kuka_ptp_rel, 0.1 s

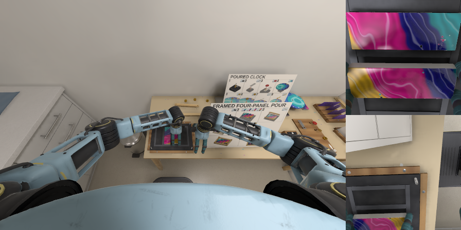R joints 37 44 -68 116 49 -89 -113, 359 -140 121, 0 0 -100, -100 3 0, 112, tips 19 -75 126, 19 75 126, -19 75 126, -19 -75 126. L joints 49 7 -85 70 -128 75 66, 418 -21 41, -1 -3 -100, 100 0 -1, 112, tips 18 65 131, 19 -68 130, -19 -68 130, -19 66 131. Torso joints 842. Base. Head 0 57. Camera 123 -1 728, 54 0 -84, 0 -100 0

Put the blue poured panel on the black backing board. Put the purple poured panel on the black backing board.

L: PTP_REL {A1 -0.46, A2 0.50, A3 0.43, A4 -0.13, A5 0.60, A6 -1.17, A7 -0.97}
L: GRIP(101.9)
